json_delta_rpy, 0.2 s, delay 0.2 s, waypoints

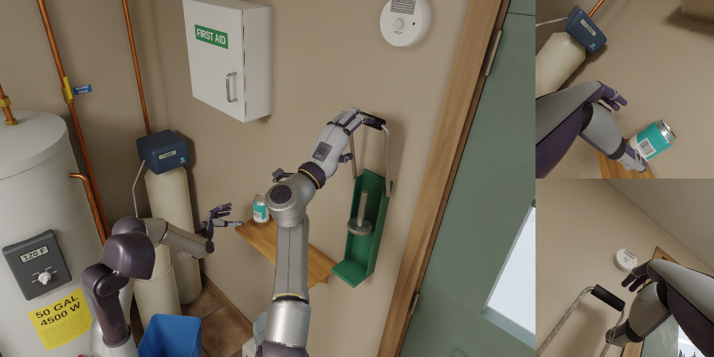R 529 -237 1592, 94 -28 -20, 19 -6 98, 83, tips 17 1 137, 27 101 138, 5 102 138, -16 102 134. L 689 256 1054, 85 -51 -9, -52 -86 -1, 101, tips 17 7 137, 28 -110 138, 5 -110 138, -17 -111 134. Camera -270 -483 1988, 72 44 -53, 52 -86 0

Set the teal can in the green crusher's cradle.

{"right": {"position": {"x": -0.2, "y": -0.2, "z": -0.4}, "rotation": {"roll": 0.1, "pitch": 0.2, "yaw": 0.0}, "thumb": {"thumb_x": 0.1, "thumb_y": -0.3, "thumb_z": 0.0}, "index": {"index_x": -0.2, "index_y": -0.2, "index_z": -0.2}, "middle": {"middle_x": 0.0, "middle_y": 0.2, "middle_z": 0.0}, "ring": {"ring_x": -0.1, "ring_y": 0.3, "ring_z": 0.0}}, "left": {"position": {"x": 11.3, "y": -7.2, "z": -1.1}, "rotation": {"roll": 0.0, "pitch": 0.1, "yaw": 0.0}, "grip": 0.90, "thumb": {"thumb_x": 0.0, "thumb_y": -5.0, "thumb_z": 0.0}, "index": {"index_x": 0.0, "index_y": 4.0, "index_z": 0.0}, "middle": {"middle_x": 0.0, "middle_y": 5.0, "middle_z": 0.0}, "ring": {"ring_x": 0.0, "ring_y": 5.0, "ring_z": 0.0}}}
